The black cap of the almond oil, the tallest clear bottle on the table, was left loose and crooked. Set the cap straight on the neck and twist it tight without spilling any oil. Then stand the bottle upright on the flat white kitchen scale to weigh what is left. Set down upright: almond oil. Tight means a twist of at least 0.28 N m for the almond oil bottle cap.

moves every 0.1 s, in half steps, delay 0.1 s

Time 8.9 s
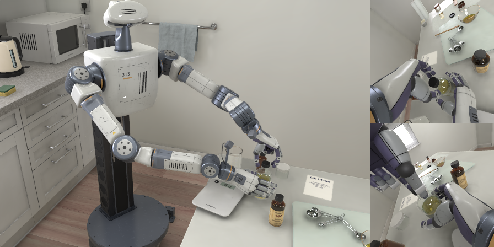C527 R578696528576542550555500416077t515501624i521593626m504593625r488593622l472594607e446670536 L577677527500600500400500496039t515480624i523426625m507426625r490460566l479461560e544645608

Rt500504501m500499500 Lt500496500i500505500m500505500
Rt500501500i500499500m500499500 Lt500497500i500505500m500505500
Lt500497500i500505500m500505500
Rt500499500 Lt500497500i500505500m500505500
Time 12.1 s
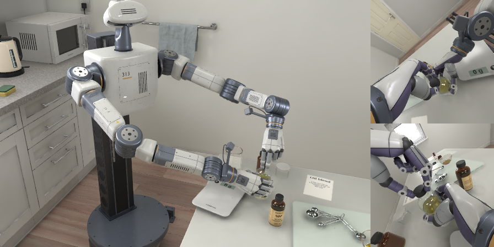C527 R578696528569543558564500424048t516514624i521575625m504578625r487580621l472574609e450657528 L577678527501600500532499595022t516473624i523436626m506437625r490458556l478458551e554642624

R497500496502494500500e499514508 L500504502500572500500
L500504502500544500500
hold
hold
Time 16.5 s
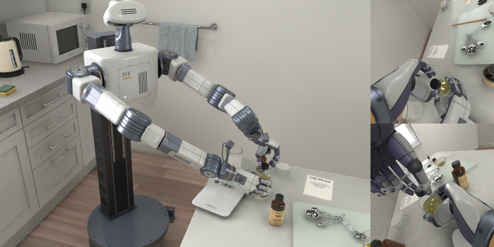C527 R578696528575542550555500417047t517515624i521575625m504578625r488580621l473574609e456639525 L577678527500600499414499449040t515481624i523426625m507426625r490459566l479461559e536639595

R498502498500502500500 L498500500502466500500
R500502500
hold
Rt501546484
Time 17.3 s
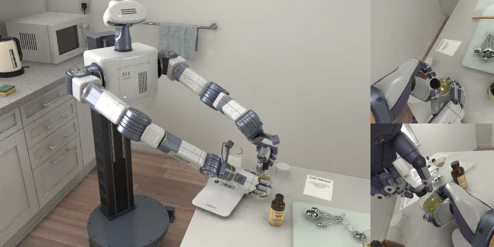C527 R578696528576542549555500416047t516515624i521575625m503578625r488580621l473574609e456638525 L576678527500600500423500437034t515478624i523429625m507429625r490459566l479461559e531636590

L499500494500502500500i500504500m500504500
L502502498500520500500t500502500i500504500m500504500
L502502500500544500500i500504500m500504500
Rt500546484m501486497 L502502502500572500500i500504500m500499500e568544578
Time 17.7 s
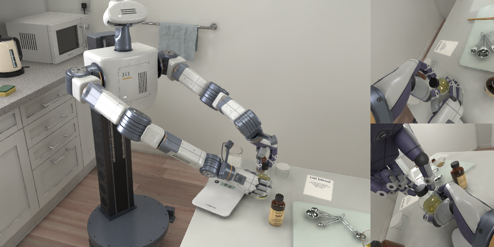C527 R578696527576542549554500416047t516515624i521575625m503578625r488580621l473574609e456638525 L576678526500600500417500444032t515480624i523434625m506433625r490459566l479461559e531636590

L500502502500592500500i500504500
L500502502500604500500i500505500
L498502502500606502500t500496500i500501500m500501500
L498502500500606502500t501488498i499504498m500506498r500500498l500500499e550514593
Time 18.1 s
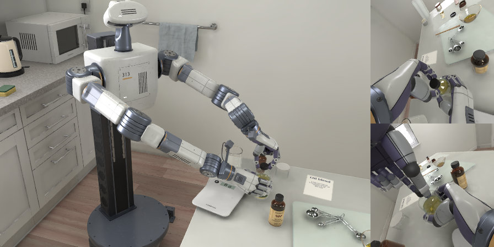C527 R578696528576542549554500416047t516515624i521575625m504578625r488580622l473574609e456638525 L576678526500600500400500503031t515481624i524437626m506432625r490459566l479461559e544644607

L498502500500606502500t502478495i498509497m499511497r500500497l501500497
L500500502498606500500t503472491i498515495m499513495
L500500502498606500500t502475492i498516495r500500497
L502500502498604502500t502475492i498518494m500512496r500500497l501499497
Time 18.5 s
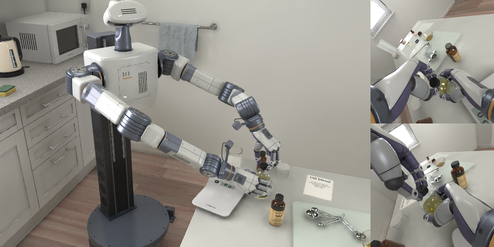C527 R578696528576542549555500416047t516515624i521575625m504578625r488580621l473574609e456638525 L576678527500600501428500569022t516473623i524436626m506437624r490460563l479461557e553646623

L502500500498604502500
L502500500498602502500i497518494r500500497
L502500500498602500500t503474491m499512495r500499497l500500498
L502500500500602500500
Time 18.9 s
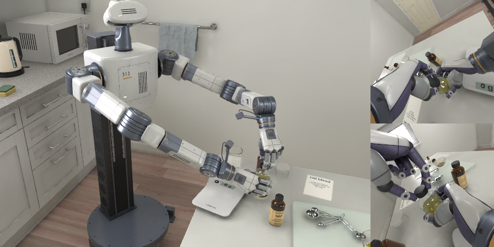C527 R578696528576543549555499416047t515514624i521574625m504578625r488580621l473574609e456638526 L576678527501600501490499600022t515473624i525437626m506437624r490460560l479460554e555645629

L502500498500600502500
L502500498500594502500r500499498l500499498
L502500498500580502500
L500500500500556500500
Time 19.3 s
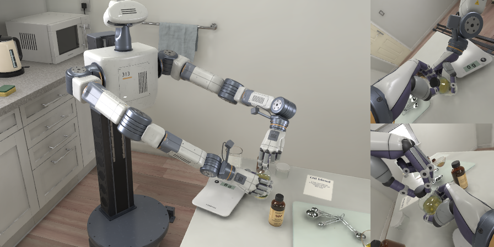C527 R578696528576543549555500416047t515514624i521575625m504578625r488580621l473574609e456638526 L576678527501600500553500585021t515473624i524436626m505437624r490458557l479460552e552640617

L498500502502528500500t502474491r499499499l500499499
hold
hold
hold
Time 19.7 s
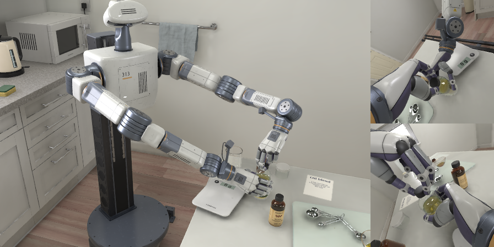C527 R578696528576543549555500416047t515514624i521575625m504578625r488580621l473574609e456638526 L576678527501600499568500573021t515473624i524437626m505437624r490457556l478458551e547634607

Lt501480494i498513496m500509496
L500498500t500493499i499505499m500503499
Ri500476494m501487497l500499500 Lt500501500i500499500m500499500
Lt500503500i500497500m500497500
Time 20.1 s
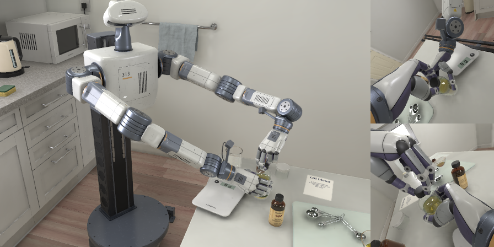C527 R578696528576543549555500416047t515514624i521575625m504578625r488580621l473574609e456638526 L576678527501600500568500573023t515474624i524436626m506437625r489457556l478458551e547634607

Lt500505500i500495500m500495500
L500500500500500502500t500508500i499490499m500491500r500501502l500501504
Lt500505500i499490499m501490500r500502506l500501503
R500500500 Lt500502500i499495499m501494500r500501505l501502506
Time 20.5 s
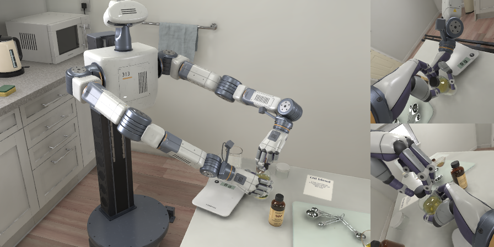C527 R578696528576543549555500416047t515514624i522574625m505578625r488580622l473575609e456638526 L576678527500600500568500573037t515480624i524428626m506429625r490458557l478459552e547633607

Li499500500m501499500l501501503
Li500502500r500500502
L502500500500496500500t500499500r500500502l500500502
L502500500500476500500
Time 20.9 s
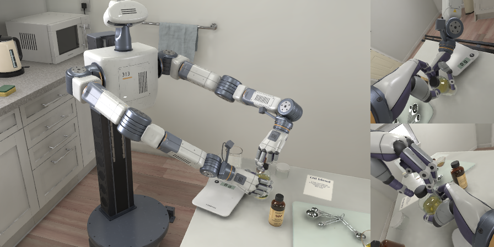C527 R578696528576543549555500416047t515514624i522574625m505578625r488580622l473575609e456638525 L576678527500600500568500573040t515481624i523426625m507426625r490459562l478460556e547633606

L502500500500450500500r500500502
L500500502500424500500r500500502l501500502e542550592
L498500502500408500500
L496500501500402500500
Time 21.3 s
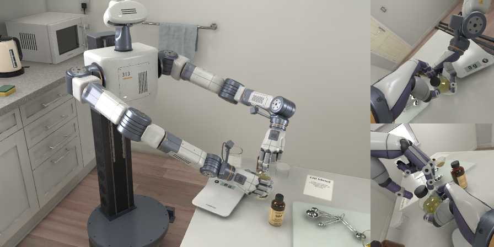C527 R578696528576543549555500416047t515514624i522574625m505578625r488580622l473575609e456638525 L577678527501600501536499593039t515480624i524426625m507426625r490459565l479461559e552640618

L495500497498400500500r500501501e508534549
Rt503546484i498476493 L497498496498396500500
L498500498498394502500
L500498498500392502500
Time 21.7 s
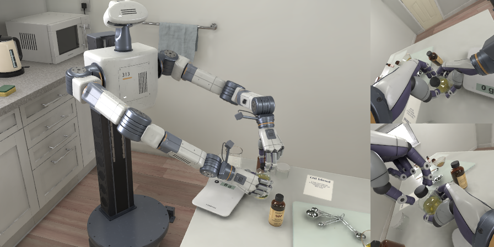C527 R578696528576542549555500416047t516515624i521575625m505578625r488580622l473574609e456638525 L576678527500600501459500591039t515480624i524426625m507426625r490460566l479461559e555647629

L500500498500392500500
L500500498500392500500
L500500498500392500500e469492428
R500502500 L502502498502392500500
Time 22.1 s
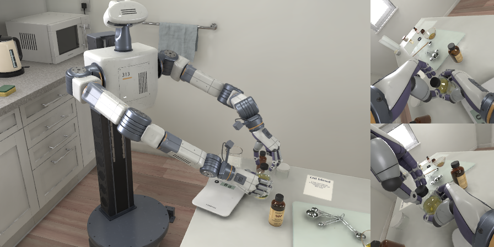C527 R578696528576542549555500416047t516515624i521575625m504578625r488580622l473574609e456638525 L576678527499600499413500549039t515480624i524426625m507426625r490460566l479461559e552648623

L502500500502392500500e454476407
R500504500e496514499 L500500500502392500500
Re491516497 L500500500502392502500
L498502500502406502500
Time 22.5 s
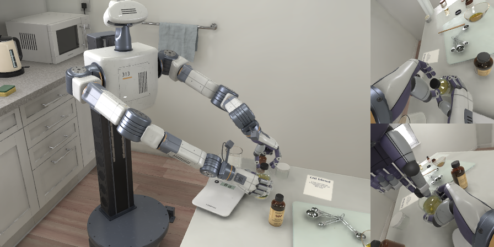C527 R578696528576542549555500416047t516515624i521575625m505578625r488580621l473574609e456639525 L577678527500600499402500478039t515480624i524426625m507426625r490460566l479461559e544644606

R500506498 L498500498502422502500
L498502500502452500500
L498500500502480500500
hold
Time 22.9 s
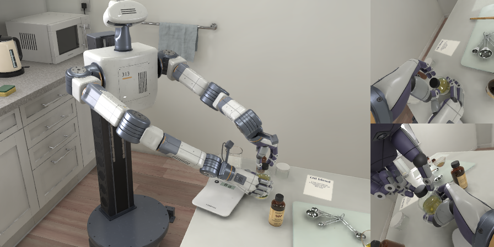C527 R578696528576542549555500416047t516514624i521575625m505578625r488580621l473574609e455641525 L576678527500600499422500437039t515480624i524426625m507426625r490460566l479461559e531636590

hold
hold
hold
hold
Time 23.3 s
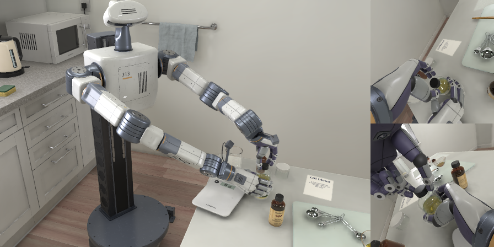C527 R578696528576542549555500416047t516514624i521575625m505578625r488580621l473574609e455641525 L576678527500600500422500437039t515480624i524426625m507426625r490460566l479461559e531636590

hold
L502502500
L502504498
hold
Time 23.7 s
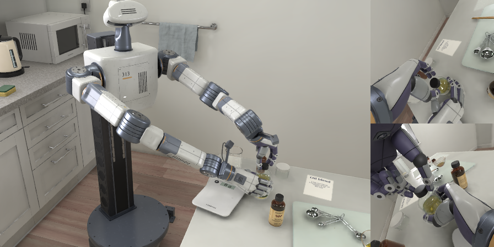C527 R578696528576542549555499416047t516514624i521575625m505578625r488580621l473574609e455641525 L576678527500600500422500437039t515480624i524426625m507426625r490460566l479461559e531636590

L502502498
hold
hold
Lt500496500i500504500m500504500
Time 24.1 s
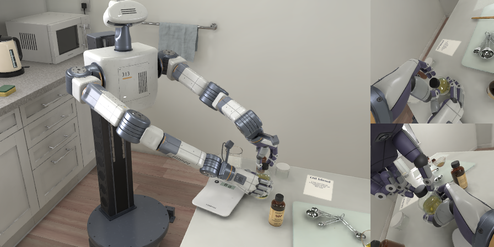C527 R578696528576542549555500416047t516514624i521575625m505578625r488580621l473574609e455641525 L576678527500600500422500437039t515480624i524426625m507426625r490460566l479461559e530636590

L500500498
Lt500496500i500504500m500504500
Rt501546484l501498500 Lt500497500i500504500m500504500
L502502498t500497500i500504500m500504500
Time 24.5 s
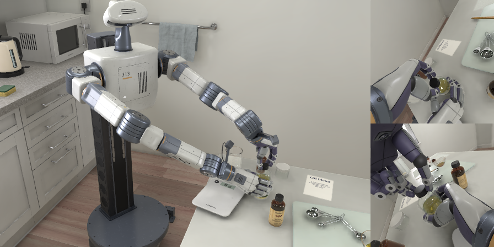C527 R578696528576542549555500416047t516514624i521575625m505578625r488580621l473574609e455641525 L576678527500600500422500437031t515476624i524430625m507430625r490460566l479461559e530636590

L502502498500504500500t500497500i500504500m500504500
L502502498500524500500t500496500i500504500m500504500
L502502500500548500500t500501500i500504500m500499500
L502502500500576500500i500502500m500499500e566542578
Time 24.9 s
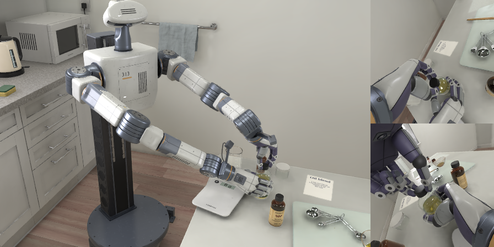C527 R578696528576542549555500416047t516515624i521575625m505578625r488580621l473574609e455641525 L576678526500600500416500445026t515475624i524434625m507434625r490460566l479461559e532637591

L502502500500594500500t501489498i499504499m499505498r500500499l500500499
L500502500500604502500t502477493i499508497m499511496r500500497l500500497
L500502500500606502500t503469489i498513495m499514494
L500500500500606500500r500500497
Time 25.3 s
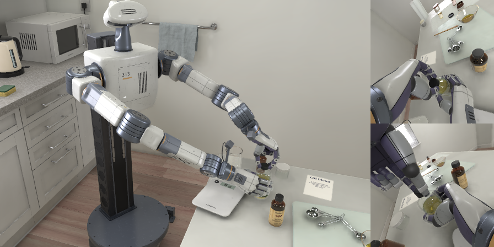C527 R578696528576543549555500416047t516514624i521575625m505578625r488580621l473574609e455640525 L576678527500600501400500506023t516472624i524436625m506434625r490460564l479460558e545645607

L502500500498608500500i498513496m500514495r500500497l501499498e543506586
L502500500498606500500t501473490l501499498
L504498499498606502500r500500497l501499498
L504500499498606502500r500499497l500500498
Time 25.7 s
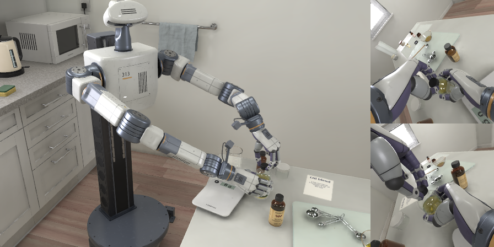C527 R578696528576543549555500416047t516514624i521574625m505578625r488580621l473574609e455640525 L576678527501600501429500571021t516472624i523436625m506434625r490460561l479460555e553647624

L504500499498604502500
L504498499498590500500r500499497l500500498
L504498497498574500500
L504498497498558500500
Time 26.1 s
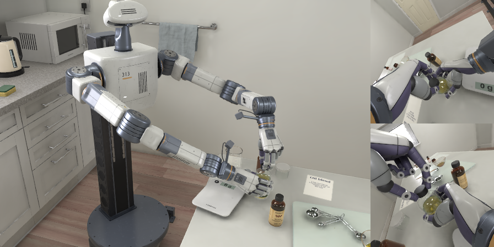C527 R578696528576543549555500416047t516514624i521575625m505578625r488580621l473574609e455640525 L576678527501600501488499599022t516472624i523436625m506434625r490459558l478459553e555646629

L504498497498550502500t500473490m499515494r500499499l500499499
L504498497500544502500
L504498497500542500500
L502498498500542500500r500499499
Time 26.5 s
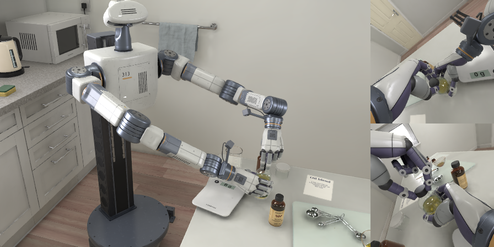C527 R578696528576543549555500416047t517515624i521575625m505578625r488580621l473574609e455640525 L576678527500600500522500598021t516472624i523436625m506435625r490458557l478459552e554644624

L502498498500542500500
L502498498500544500500
L502498498500542500500
L502498498500532500500
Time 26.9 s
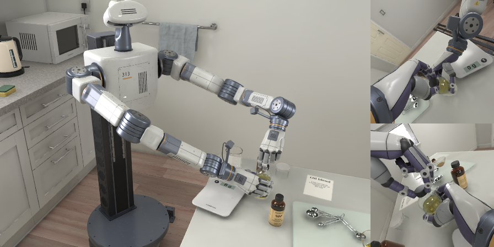C527 R578696528576543549554500416047t517515624i521575625m505578625r488579621l473574609e455640525 L576678527501600500549500587021t516472624i523436625m505435625r490457556l478458551e552641617

L502498500500522502500
L502498500502516500500t498473490
L502498500502514500500
L502500498500514500500
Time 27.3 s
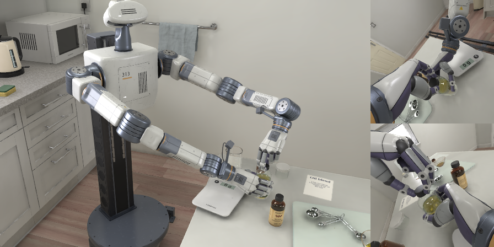C527 R578696528576543549554500416047t517515624i521575625m505578625r488579621l473574609e455640525 L576678527500600500562500578021t516472624i523436625m505435625r490457556l478458551e549637610

R500500500 L502500500500496500500
L500500500500490500500
hold
hold
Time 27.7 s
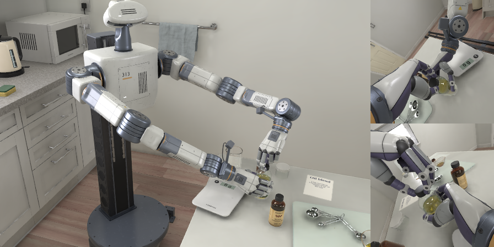C527 R578696527576543549554500416047t517515624i521575625m504578625r488579621l473573609e456640525 L576678527500600500562500579021t515472624i523436625m505434625r490457556l478458551e549636610

Rt499546484
Lt499485496i499507498m500509497
R500502500 Lt500499500i500501500m500501500
R500502500 Lt500502500i500498500m500498500
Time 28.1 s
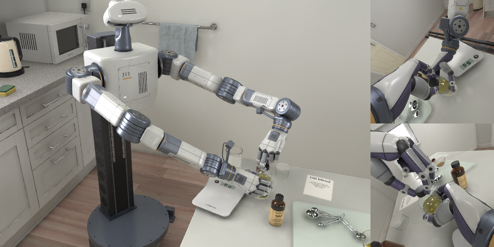C527 R578696527576543549555500416047t517515624i521575625m504578625r488579621l473574609e456640525 L576678527500600500561500579023t515473624i523436625m505434626r490457556l478458551e549637610

Lt500503500i500496500m500496500
Lt499507500i500492500m500492500r500501502l500501501
Lt499508500i500491500m500492500r500501504
Lt500505500m501496500l501502505
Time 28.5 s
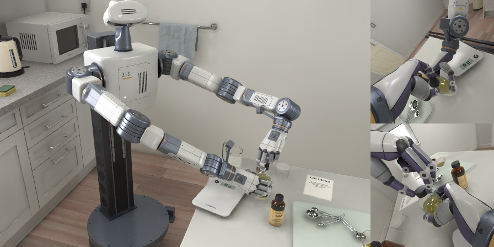C527 R578696528576543549555500416047t516514624i521574625m504578625r488580621l473574609e456640525 L576678527500600500561500579034t515477624i524430625m505428626r490458557l478459552e549636610

Li500498500r500501506l500500504
Ll500501503
Lr500501505l500500502
L502500500500490500500t500499500r500500502
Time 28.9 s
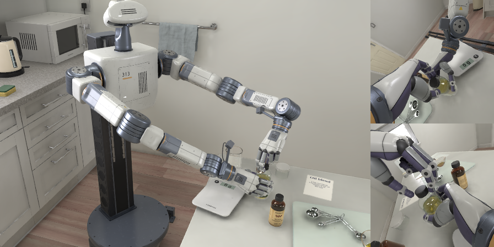C527 R578696528576543549555500416047t516514624i521574625m504578625r488580621l473574609e456640525 L576678527500600500561500579040t515481624i524426625m506426626r490459563l478460556e549636610

L502500500500468500500r500500502l501500502
L502500500500440500500
L500500502500416500500l500500502
L500500500500402500500
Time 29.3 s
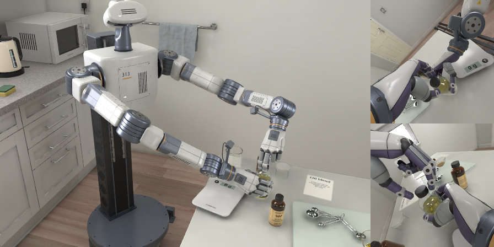C527 R578696528576543549555500416047t516514624i521574625m504578625r488580621l473574609e455640525 L577678527501600500530499595039t515480624i524426625m506426626r490460566l479460558e553643621

L498502500500398500500
L497500496498402502500
L497500496498416500500
L500500498498440500500l501501500e501500504
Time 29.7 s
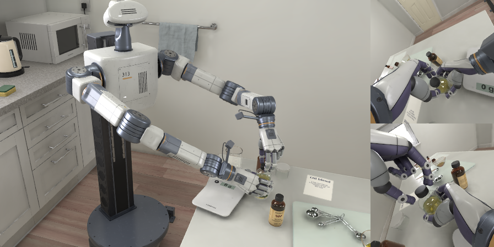C527 R578696528576542549555500416047t516514624i521574625m504578625r488580621l473574609e455640525 L576678527500600500472500596039t515480624i524426625m506426626r490460566l478460559e555647628

hold
hold
L502500500500498502500
hold
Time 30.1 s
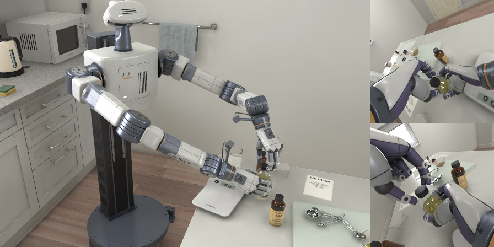C527 R578696528576542549555500416047t516514624i521574625m504578625r488580621l473574609e455640525 L576678527501600500454500589039t515480624i524426625m506426626r490460566l479461559e555647629

L500500500500500500500
L500502500
Lt500496500i500504500m500506499
L502504498i500505500
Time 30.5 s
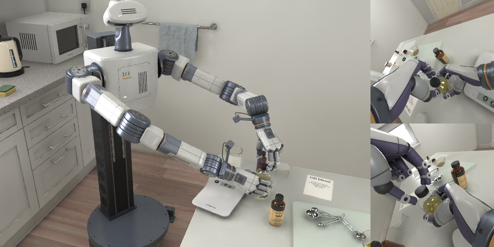C527 R578696528576542549555500416047t516514624i521574625m504578625r488580621l473574609e455640525 L576678527501600500454501589039t515480624i524426625m506426626r490460566l479461559e555647629

L499506496t500496500
Lt500496500i500505500m500504500
Li500505500m500504500
Lt500497500i500505500m500504500
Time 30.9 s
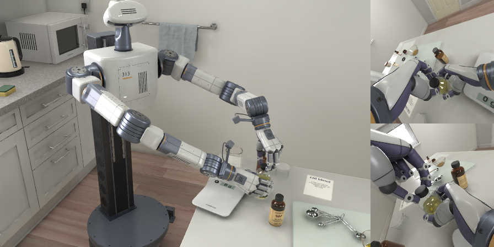C527 R578696528576542549555500416047t516515624i521574625m504578625r488580621l473574609e455640525 L576679526500600500454500589028t515475624i524432625m506433625r490460566l479461559e555647629

Lt500501500i500505500m500502500
Lt500497499i500502499
L502500500500502500500t501485496i499506498m500506498r500500498l500499499
L502500500500518500500t502473491i498510496m499511495r500500497l500500497
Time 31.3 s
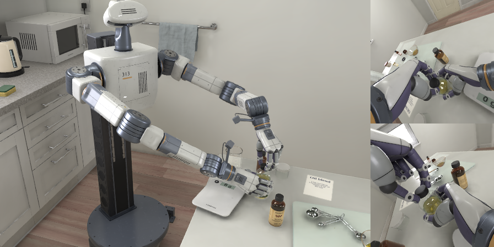C527 R578696528576543549555500416047t516514624i521574625m504578625r488580621l473574609e455640525 L576679526500600500454500589025t515475624i524435625m506434625r490460566l479461559e555647629

L502500500500536500500t503471490i498513496m499513495l501500497
L502500500500546500500t502472490i498514495m499513494r500500497l501500497
L500500500500550500500i498515495r500500497l501499498
L500500498500552500500t499473490m500512495l500500498
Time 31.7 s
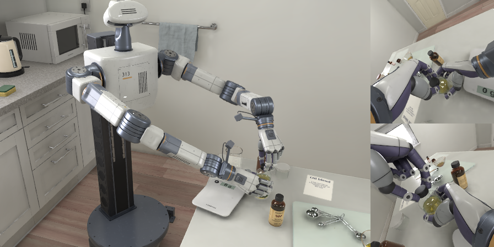C527 R578696528576543549554500416047t516515624i521574625m504578625r488580621l473574609e456640525 L576679527500600500477500597021t518472624i523435625m505436624r490460562l479461556e555646629

L500500498500552500500r500500497l500500498
L500500498500552500500
L500500500500550500500t495473490r500499497l500499498
R500500500500500500500 L500500500500488500500t492474490m501510496l500499498
